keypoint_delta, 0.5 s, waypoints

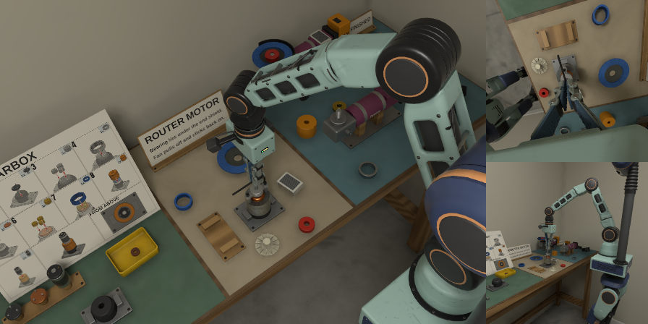R -66 968 684, -1 100 2, -59 -2 80, 2. Base. Camera 1118, -8 80 60, 100 10 0

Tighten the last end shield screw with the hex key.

R498506503494500504506500500 B500500500
